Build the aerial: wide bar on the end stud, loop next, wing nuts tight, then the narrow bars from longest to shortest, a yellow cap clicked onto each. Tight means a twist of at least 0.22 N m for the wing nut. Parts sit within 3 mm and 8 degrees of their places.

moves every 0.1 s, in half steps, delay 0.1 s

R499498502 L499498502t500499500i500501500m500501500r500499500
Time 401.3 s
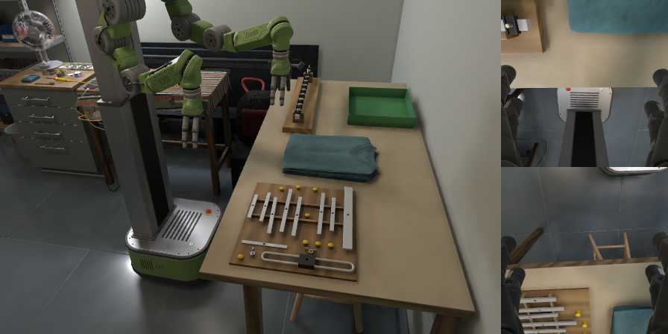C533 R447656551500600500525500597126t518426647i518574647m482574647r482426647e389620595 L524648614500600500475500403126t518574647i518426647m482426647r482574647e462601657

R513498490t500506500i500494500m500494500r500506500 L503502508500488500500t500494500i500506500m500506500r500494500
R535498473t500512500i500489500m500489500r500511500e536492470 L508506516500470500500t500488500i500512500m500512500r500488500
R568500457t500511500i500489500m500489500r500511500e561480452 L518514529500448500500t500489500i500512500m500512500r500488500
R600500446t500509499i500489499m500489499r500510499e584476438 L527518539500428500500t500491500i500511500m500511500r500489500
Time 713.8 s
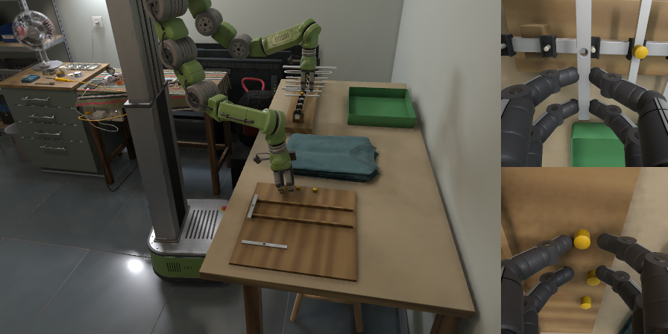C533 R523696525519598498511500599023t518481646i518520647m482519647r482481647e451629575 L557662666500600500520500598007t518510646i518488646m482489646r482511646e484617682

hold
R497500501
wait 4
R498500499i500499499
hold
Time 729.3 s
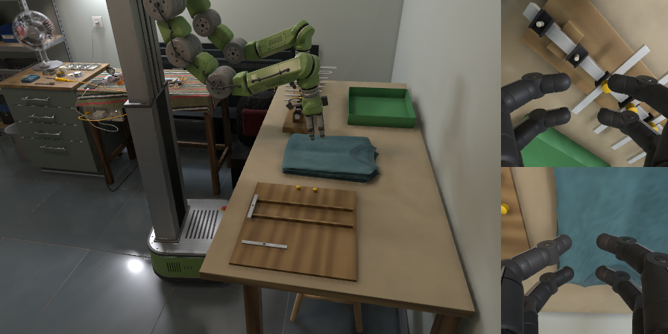C533 R553663559519598498513499599023t518481647i518520647m482519646r482481646e470620580 L550662660500600500449500586031t518527631i518480631m482479631r482521631e478621680

R496494427 Lt500497499i500502499m500502499r500498499
R496496464 Lt500496498i500506497m500506497r500495497
R498496490 Lt500497500i500501500m500501500r500499500
Lt500498499i500503499m500503499r500497499
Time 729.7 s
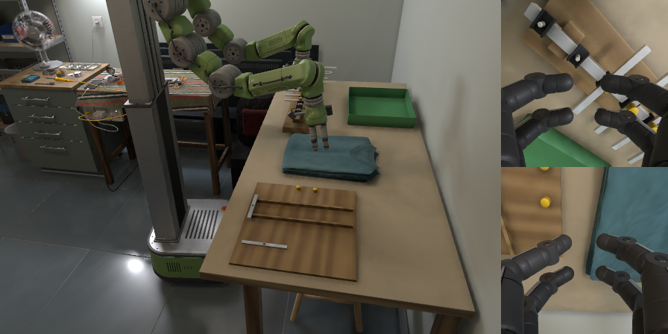C533 R553662538519598499511499599023t518481647i518520647m482519646r482481646e472616572 L550662659500600500449500586021t518520630i518483630m482483630r482517630e478621680

Lt500499501i500497502m500497502r500502502
hold
Li500497501
R498500504 Lm500499500
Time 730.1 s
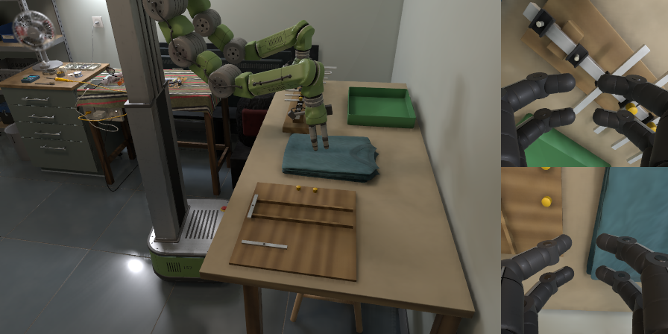C533 R553662538519598498511500599023t518481647i518520647m482519646r482481646e473616572 L550662660500600500449500586019t518518630i518483630m482483630r482517630e478621680

R498498506
hold
hold
hold
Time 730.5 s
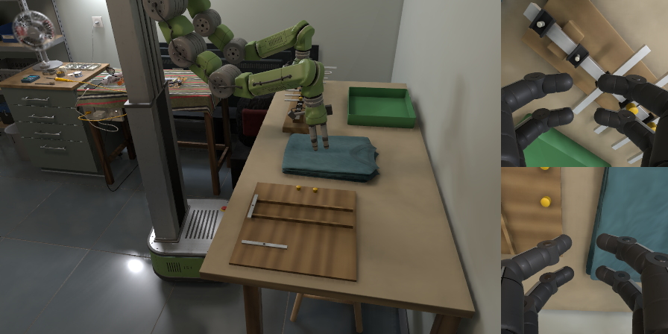C533 R553662539519598498511500599023t518481647i518520647m482519646r482481646e472616573 L550662660500600500449500586020t518518630i518482631m482482630r482518631e478621680

B500499499
B501496496
B503489489
B506481480
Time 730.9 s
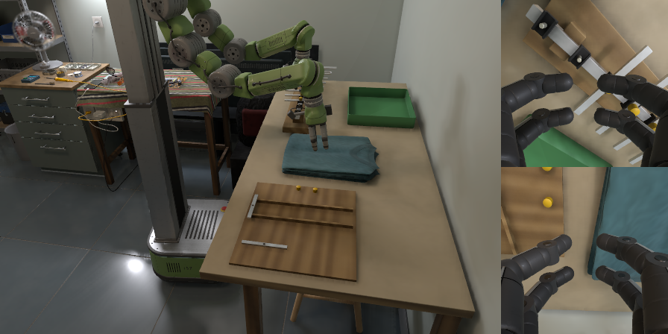C533 R552662538519598498512500599023t518481647i518520647m482519646r482481646e472616572 L550662659500600500450500586020t518518631i518482631m482482630r482518631e478621679

B508472472
B510465464
R499504491501500498500 B512458457
B513451450
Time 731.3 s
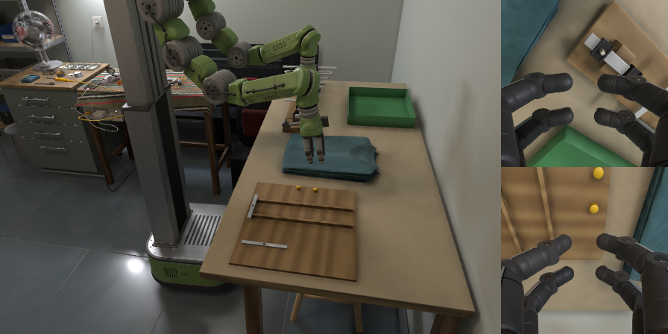C533 R545662513518598496521500598023t518481647i518520647m482519646r482481646e469616557 L553662633500600500458500591020t518518631i518482631m482482630r482518631e483621664

B514446445
B514442440
B515439436
B516436434
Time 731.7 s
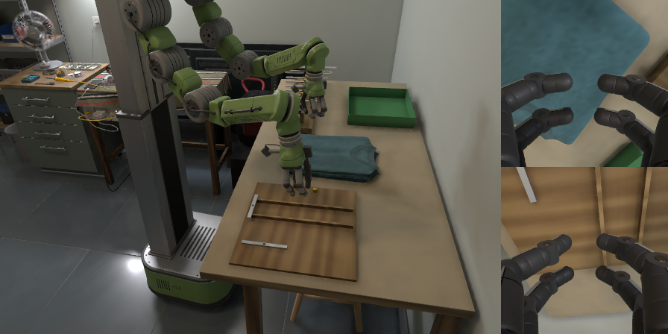C533 R525662469518598493536500593023t518481647i518520647m482519646r482481646e457616527 L553662587500600500473500596020t518518631i518482631m482482630r482518631e488621630

B516435433
B516434433
B516435434
R496496505 B516437435
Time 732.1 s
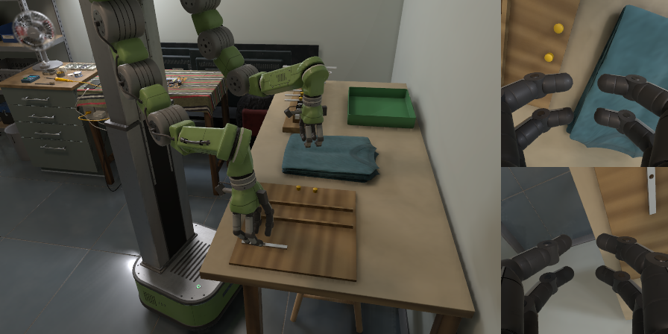C533 R497663428517598490552500586023t518481647i518520647m482519646r482481646e437616493 L544663539500600500489500599020t518518631i518482631m482482630r482518631e487621588

B515440438
B514445443
B513450448
B512455453
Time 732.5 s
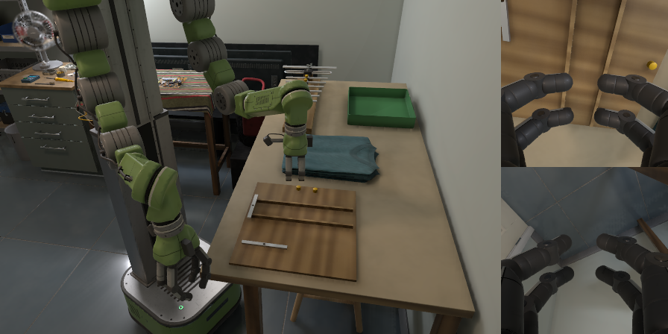C533 R456663387515598487567500574023t518481647i518520647m482519646r482481646e413616465 L524662487501600500509499600020t518518631i518482631m482482630r482518631e479621550

B511462460
L500498504 B509469468
B506477476
B504485485
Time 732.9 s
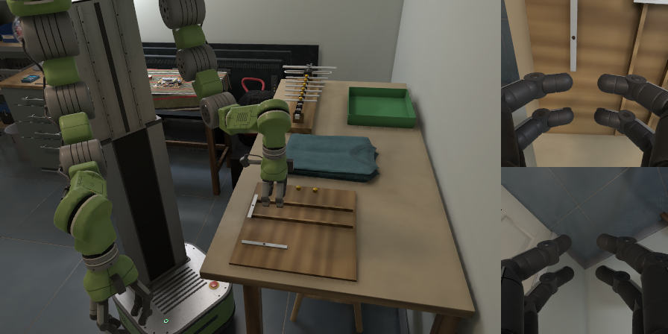C533 R432663369513598486574499567023t518481647i518520647m482519646r482481646e395616449 L510662462501600500519499598020t518518631i518482631m482482630r482518631e470621526

B502494493
hold
hold
hold
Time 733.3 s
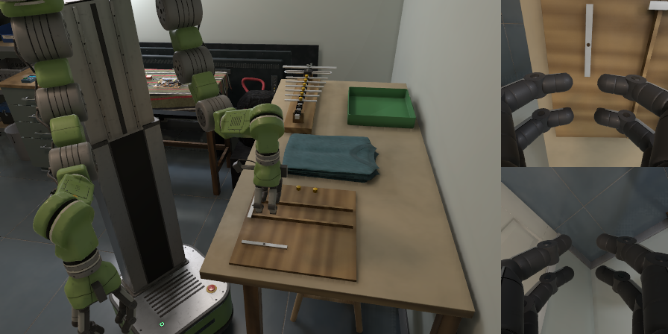C533 R425662365513598485576500565023t518481647i518520647m482519646r482481646e390616446 L506662455501600500522500598020t518518631i518482631m482482630r482518631e468621520

hold
hold
hold
hold
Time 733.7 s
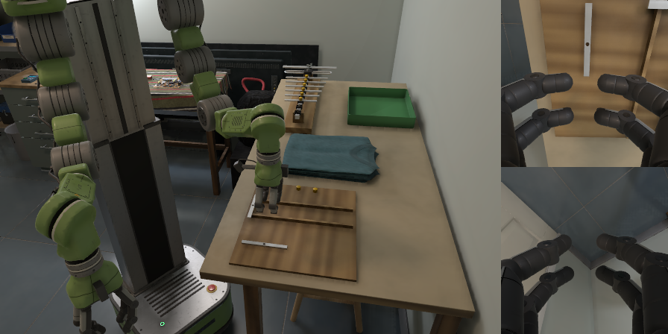C533 R426662365513598485576500565023t518481647i518520647m482519646r482481646e390616446 L506662456500600500522500598020t518518631i518482631m482482630r482518631e468621520

hold
hold
L505522504
L507548503
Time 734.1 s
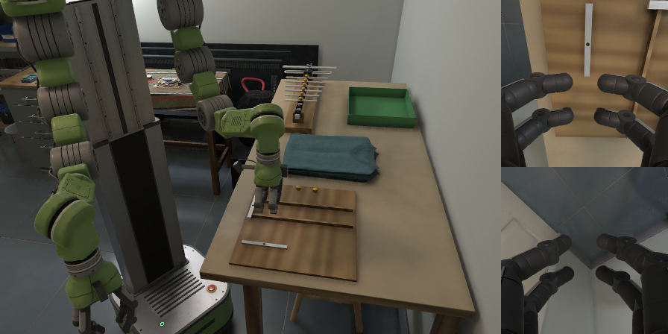C533 R426662366513598485576500565023t518481647i518520647m482519646r482481646e390616446 L506663456500600500522500598020t518518630i518482631m482482630r482518631e468621520

L514578504
L518596503
L519610506
L519610506
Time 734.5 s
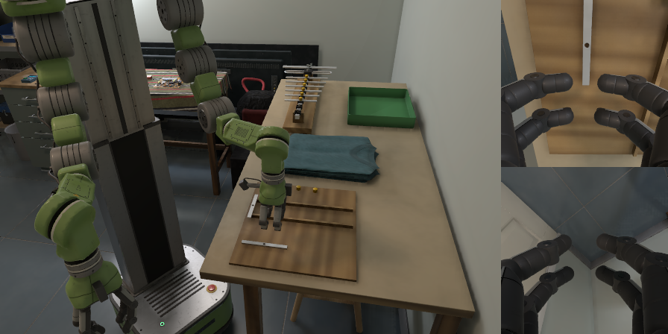C533 R426662365513598485576500565023t518481647i518520647m482519646r482481646e390616446 L509680456500600501522499598020t518518630i518482631m482482630r482518631e468623521

L513596505
L507574505
L503552503
L500536504
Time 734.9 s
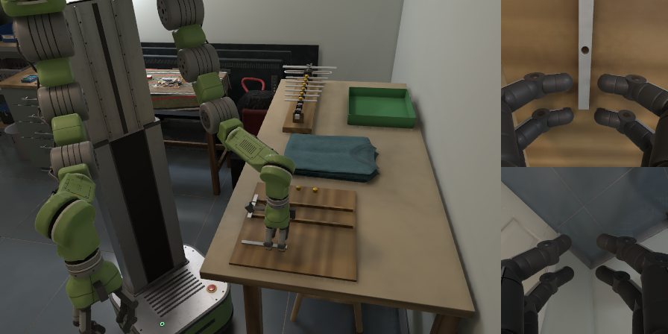C533 R426662365513598485576500565023t518481647i518520647m482519646r482481646e390616446 L511697456500600501522499598020t518518630i518482631m482482630r482518631e470623520

hold
L498504504
hold
hold
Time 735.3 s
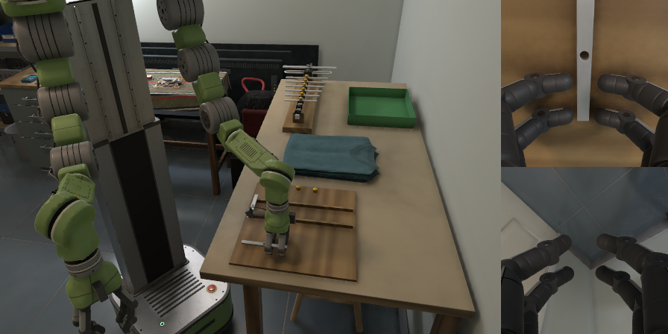C533 R426662365513598485576500565023t518481647i518520647m482519646r482481646e390616446 L511702456500600500522500598020t518518630i518482631m482482630r482518631e470623520

hold
hold
L501498503
L503498503
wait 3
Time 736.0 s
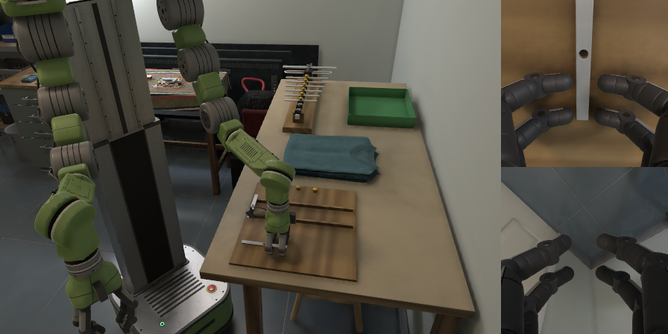C533 R426662365513598485576500565023t518481647i518520647m482519646r482481646e390616446 L512702456500600500522500598020t518518630i518482631m482482630r482518631e470623520

Lt500494500i500505500m500505500r500495500
hold
Li500505500m500505500r500495500
Lt500497500i500505500m500505500r500495500
Lt500497500i500505500m500505500r500495500
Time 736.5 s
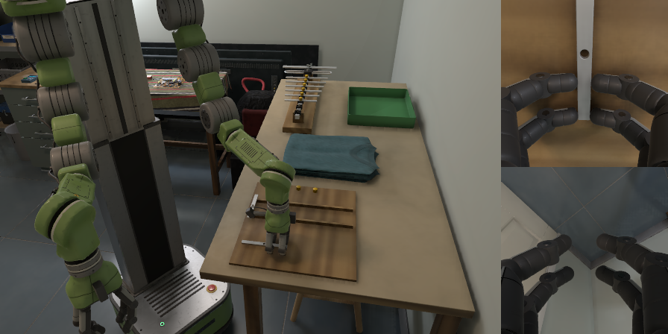C533 R426662365513598485576500565023t518481647i518520647m482519646r482481646e390616446 L512702456500600500522500598010t518512631i518487631m482487631r482513631e470623520

Lt500502500i500501500m500501500r500499500
Lt500500499i500503498m500503498r500496498
Lt500498497i500506496m500506496r500493495
Lt500495497i500508495m500508495r500491494
Lr500492495
